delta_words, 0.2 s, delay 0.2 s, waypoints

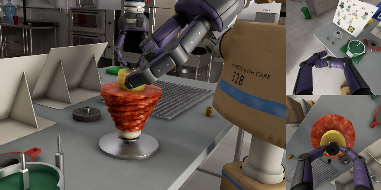R -25 146 866, 1 100 0, -98 1 -20, 29, tips 0 -24 145, 0 21 146. L -10 65 321, -72 66 -21, -28 -1 96, 0, tips 0 -29 105, 0 -25 146. Base. Camera 1267, 2 27 96, 100 -6 0

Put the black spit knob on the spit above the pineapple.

R left 1 down 2 ccw 1 open 4t500497500i500503500 L down 1 tipaway 0t500500499i500501500 B500500500
